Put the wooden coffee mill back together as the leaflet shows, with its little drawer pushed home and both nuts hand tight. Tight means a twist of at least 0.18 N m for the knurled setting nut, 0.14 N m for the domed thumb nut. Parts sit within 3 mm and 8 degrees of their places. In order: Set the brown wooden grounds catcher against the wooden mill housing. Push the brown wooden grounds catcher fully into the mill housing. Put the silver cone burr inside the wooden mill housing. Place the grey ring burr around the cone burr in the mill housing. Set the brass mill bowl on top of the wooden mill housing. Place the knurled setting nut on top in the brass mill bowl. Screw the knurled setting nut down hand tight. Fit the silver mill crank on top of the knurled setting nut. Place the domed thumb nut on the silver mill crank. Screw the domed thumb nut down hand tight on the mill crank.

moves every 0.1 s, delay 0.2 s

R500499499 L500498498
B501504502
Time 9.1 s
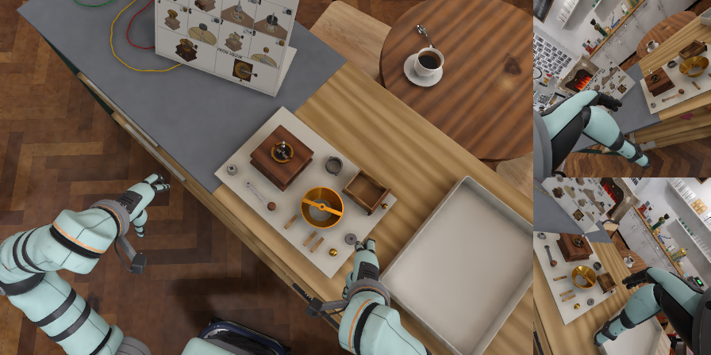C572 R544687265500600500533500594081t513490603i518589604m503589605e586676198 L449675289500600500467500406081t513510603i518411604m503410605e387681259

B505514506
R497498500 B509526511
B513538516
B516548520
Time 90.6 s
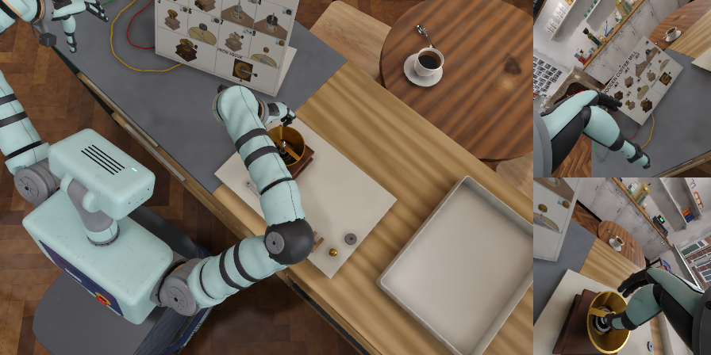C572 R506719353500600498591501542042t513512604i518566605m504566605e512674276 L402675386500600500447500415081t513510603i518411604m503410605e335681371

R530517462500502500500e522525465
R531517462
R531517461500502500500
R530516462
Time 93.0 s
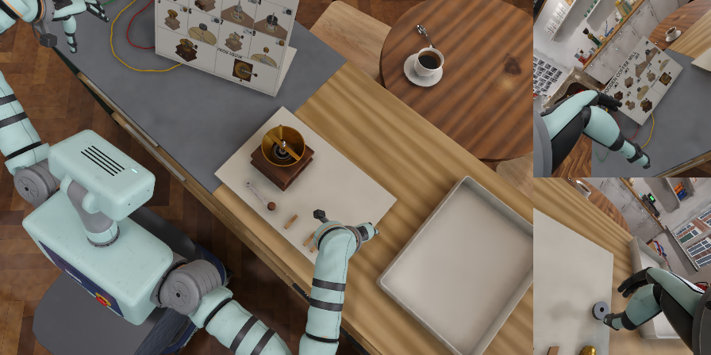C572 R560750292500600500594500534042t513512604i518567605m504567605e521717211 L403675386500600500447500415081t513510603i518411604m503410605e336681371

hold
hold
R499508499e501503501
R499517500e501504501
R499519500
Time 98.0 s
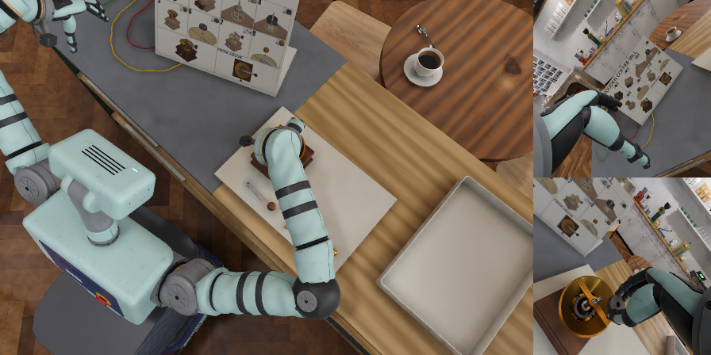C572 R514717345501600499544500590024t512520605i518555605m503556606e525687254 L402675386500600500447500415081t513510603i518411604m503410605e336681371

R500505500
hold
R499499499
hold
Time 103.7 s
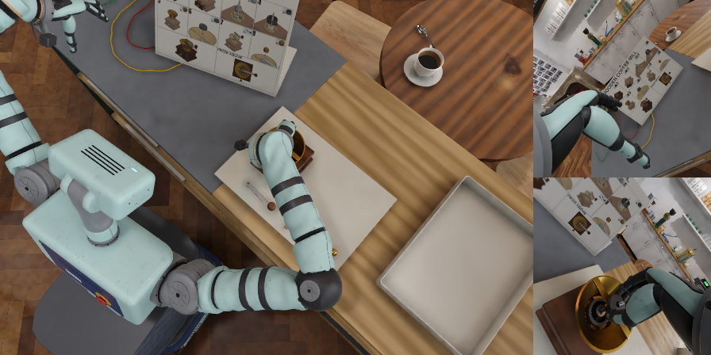C572 R511730348503600500541499591026t513518605i518556605m504557606e527690256 L402675386500600500447500415081t513510603i518411604m503410605e336681371

Rt500497500i500503500m500503500
Rt500494500i500507500m500507500
Rt500496500
Rt500499500m500504500
hold
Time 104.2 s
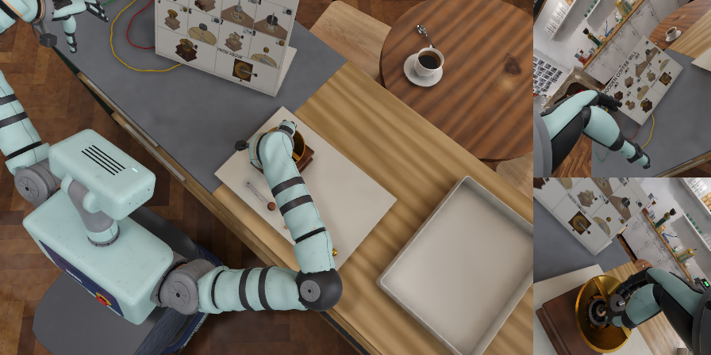C572 R511730348503600500541499591035t513514605i518561605m504562606e527690256 L402675386500600500447500415081t513510603i518411604m503410605e336681371

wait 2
R503500497500500501500
R511502492500500502500
R514502494500500502500
R512500501
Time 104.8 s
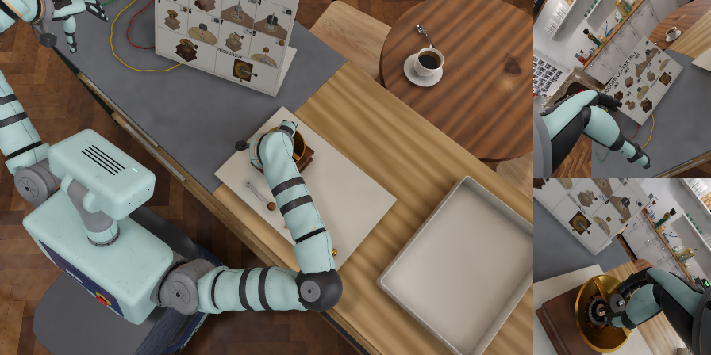C572 R511730348502600500541499591038t513514605i518564605m504565606e527690256 L402675386500600500447500415081t513510603i518411604m503410605e336681371

R498499509
R474499517
R466498511 L498499500
R475498494501500500500t503505500
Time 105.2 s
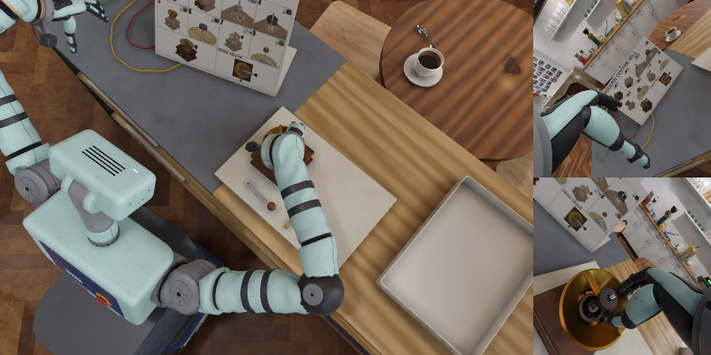C572 R516731347500600500541500591038t513514605i518564605m504565606e528692255 L403675386500600500447500415081t513510603i518411604m503410605e336681371

R497499481
R524498476
R533499486
R525500503i499498500m499496499
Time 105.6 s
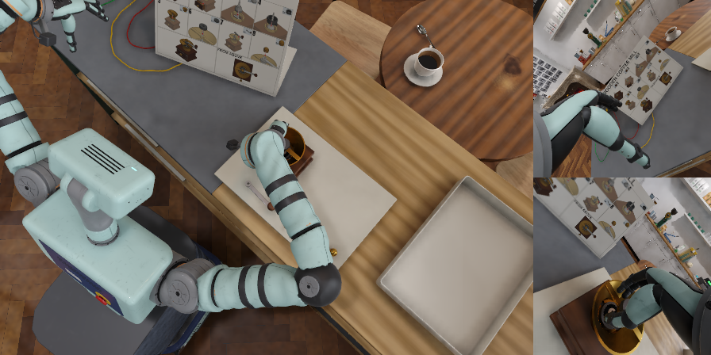C572 R507731347500600500541500591038t513514605i518564605m504565606e527690256 L402675387500600500447500415081t513510603i518411604m503410605e336681371

R502498517i499497500e498494519
R474498522e494487529
R466498512
R474498494t505505500
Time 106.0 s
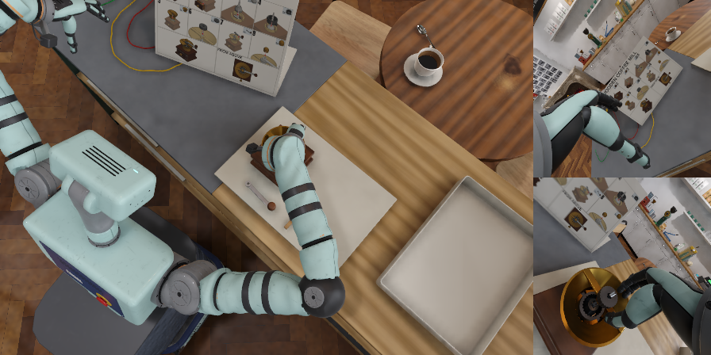C572 R516731348499600500541500591037t513515605i518565605m503564605e528692255 L403675386500600500447500415081t513510603i518411604m503410605e336681371

R497499480
R525498476
R533499486i500501500
R524500503
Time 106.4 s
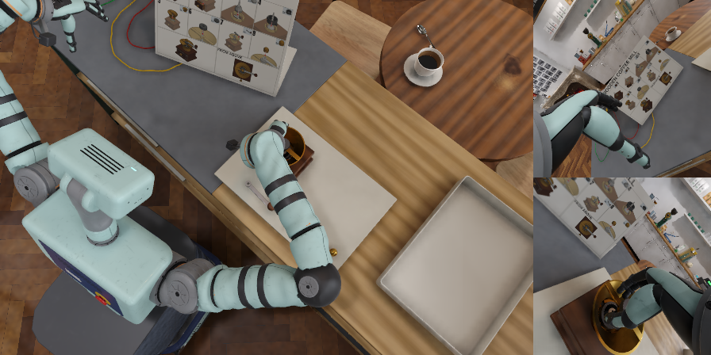C572 R506731347500600500541500591038t513514605i518564606m503565605e527690256 L402675387500600500447500415081t513510603i518411604m503410605e335681371

R502499517i499497500
R475498522i500499500
R466498512
R474498494
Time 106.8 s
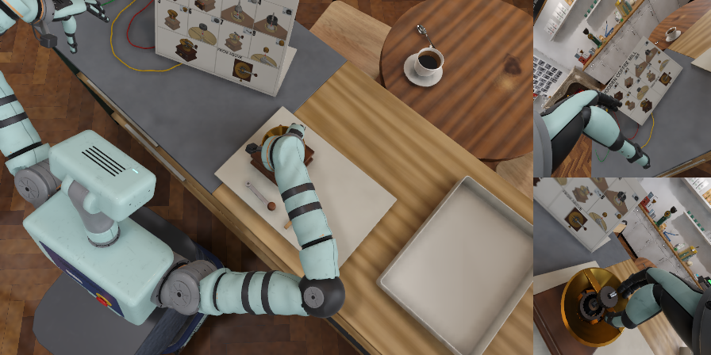C572 R515731348499600500541500591037t513515605i518565606m503564605e528692255 L403675386500600500447500415081t513510603i518411604m503410605e336681371

R497498481
R525498476e503508474
R534499486
R524500503
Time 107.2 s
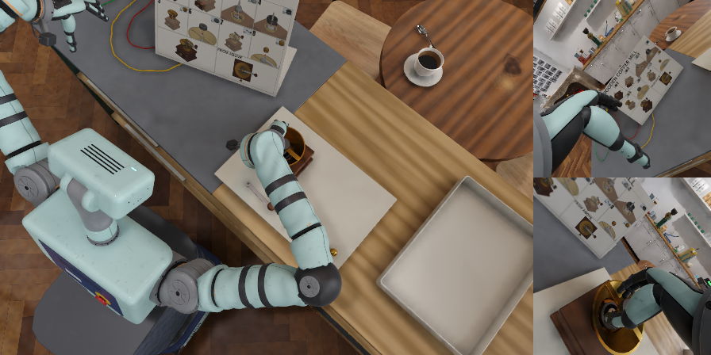C572 R506731347500600500541499591038t513514605i518564606m503565605e527691256 L402675387500600500447500415081t513510603i518411604m503410605e335681371

R502499517
R475498522
R466498512
R474498494
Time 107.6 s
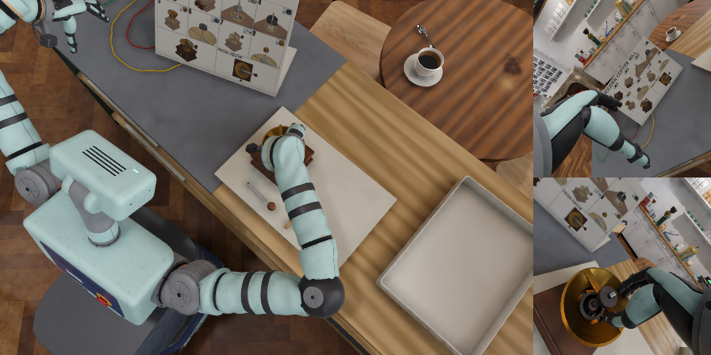C572 R516731347499600500541500591038t513515605i518565606m503564605e528692255 L403675386500600500447500415081t513510603i518411604m503410605e336681371

R497499481
R525498476
R533499486
R524499503
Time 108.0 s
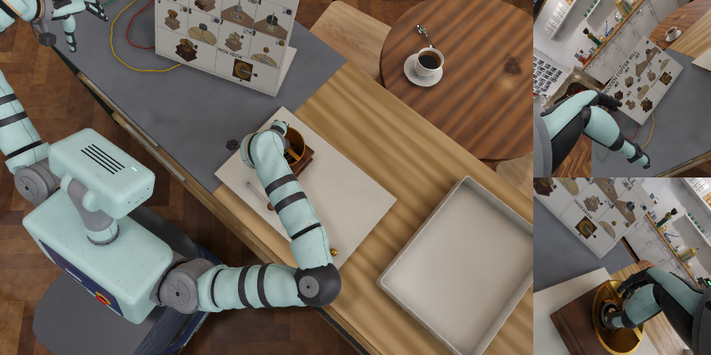C572 R507731347500600500541500591038t513514605i518564606m503565605e527690256 L402675387500600500447500415081t513510603i518411604m503410605e336681371

R502499517e498493519
R475499522
R465498512
R474498494
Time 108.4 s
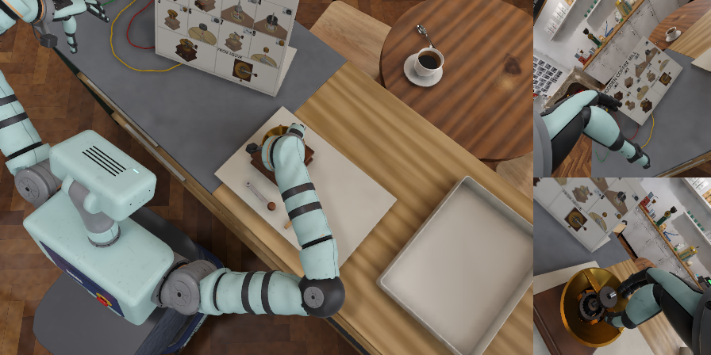C572 R516731348499600500541500591037t513515605i518565606m503564605e528692255 L403675386500600500447500415081t513510603i518411604m503410605e336681371

R498498481
R525498476
R533499486
R524499503
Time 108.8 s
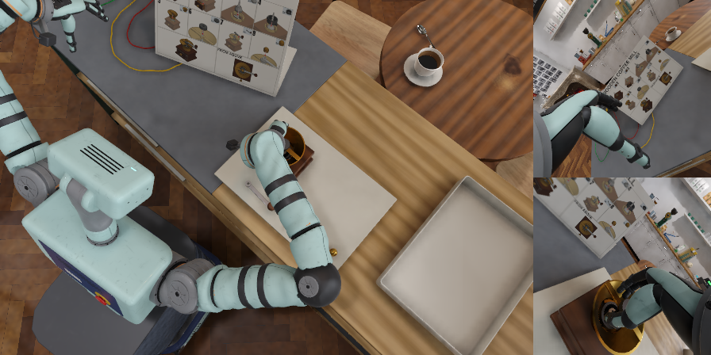C572 R507731347500600500541500591038t513514605i518564606m503565605e527690256 L402675387500600500447500415081t513510603i518411604m503410605e335681371

R502499517
R475499522
R466498512
R474498494e496493503
